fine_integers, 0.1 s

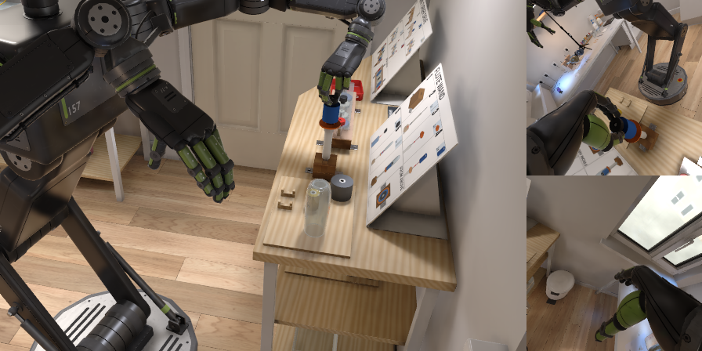R 461 -204 1203, 0 0 -100, 100 0 0, 96, tips 15 -12 123, 21 106 124, 4 106 125, -13 107 122, -28 104 102. L 473 437 1035, 0 0 -100, 30 96 0, 27, tips 14 -26 125, 23 -66 125, 6 -69 126, -10 -42 56, -22 -42 51. Base. Camera 786 -693 1623, -32 74 -59, 91 42 3
46089,-20429,120337,-22207,-22210,35,9600,1494,-1204,12306,2112,10564,12424,394,10633,12532,-1255,10668,12163,-2814,10436,10223,47336,43707,103537,4704,31039,24,2677,1444,-2589,12451,2322,-6620,12546,581,-6911,12570,-1041,-4241,5612,-2193,-4174,5084,0,0,0

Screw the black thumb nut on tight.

46113,-20466,120321,-22208,-22209,15,9600,1492,-1200,12307,2112,10562,12425,393,10631,12533,-1256,10666,12164,-2815,10434,10224,47300,43641,103596,1997,31342,5,3899,1444,-1984,12451,2329,-7330,12546,580,-7393,12574,-1041,-4041,6062,-2143,-4024,5384,-6,5,2
